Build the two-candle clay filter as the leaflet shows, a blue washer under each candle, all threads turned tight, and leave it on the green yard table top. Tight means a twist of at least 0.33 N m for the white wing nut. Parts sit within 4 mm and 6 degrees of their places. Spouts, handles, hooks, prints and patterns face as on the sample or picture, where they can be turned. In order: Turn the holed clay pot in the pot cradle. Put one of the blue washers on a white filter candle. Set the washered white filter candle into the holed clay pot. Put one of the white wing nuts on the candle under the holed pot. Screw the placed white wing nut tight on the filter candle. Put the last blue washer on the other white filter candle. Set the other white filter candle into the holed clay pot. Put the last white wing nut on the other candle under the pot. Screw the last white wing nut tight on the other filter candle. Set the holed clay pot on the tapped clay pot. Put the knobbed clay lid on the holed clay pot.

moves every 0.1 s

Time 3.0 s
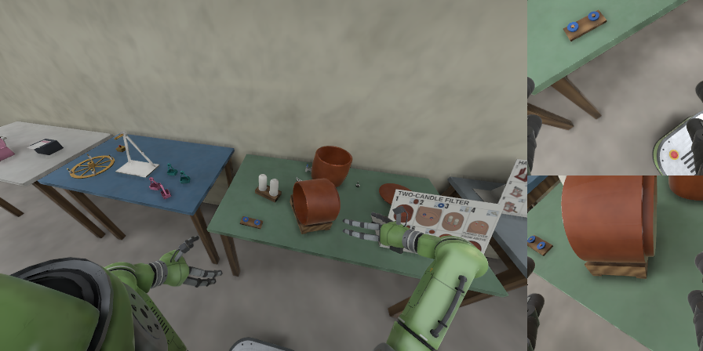C541 R590641345460556573592521534126t518426647i518574647m482574647r482426647e565634248 L449651317545571553567512427126t518574647i518426647m482426647r482574647e474635236 E512542

R499499499 L499500499
E490504
E466513
E438524
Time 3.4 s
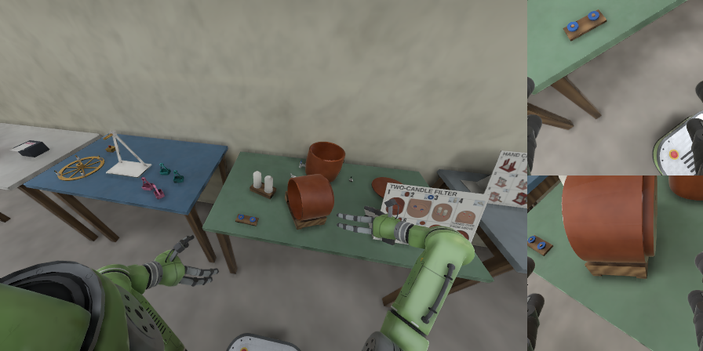C543 R582640351455556570589521540126t518426647i518574647m482574647r482426647e564634253 L443651313542571556572512432126t518574647i518426647m482426647r482574647e474635235 E508543

E419531
E423529
E446520
hold
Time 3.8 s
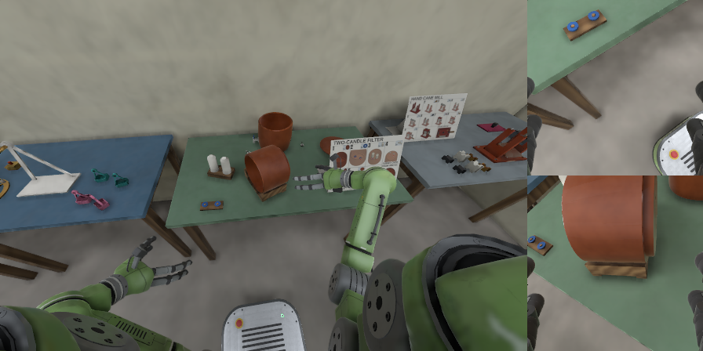C549 R544638371437556554573521564126t518426647i518574647m482574647r482426647e555632272 L422649294523571566589512455126t518574647i518426647m482426647r482574647e474633229 E491549

hold
hold
hold
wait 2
L500499499505516515500
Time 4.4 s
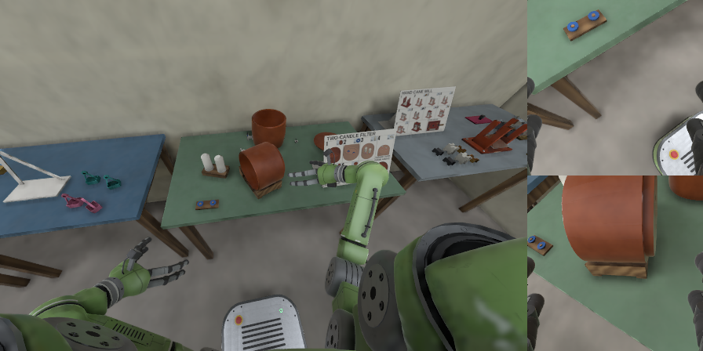C550 R541638372435556552572521566126t518426647i518574647m482574647r482426647e554632273 L421649293522571567590512457126t518574647i518426647m482426647r482574647e475633228 E490550

L500499499510532530500
L500500499513540537500
L500500499513540538500
L500500499513541538500
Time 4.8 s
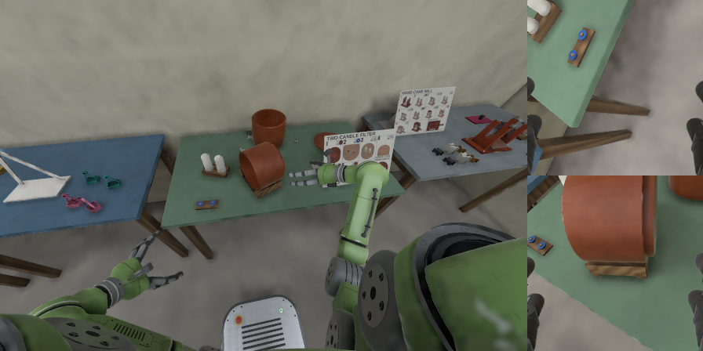C550 R541638372435556552572521566126t518426647i518574647m482574647r482426647e554632273 L421649293522571567542555428126t518574647i518426647m482426647r482574647e473637229 E490550

L500500500512540537500
L499500499512540538500
L500500499512540538500
L500500499512540537500e497503501
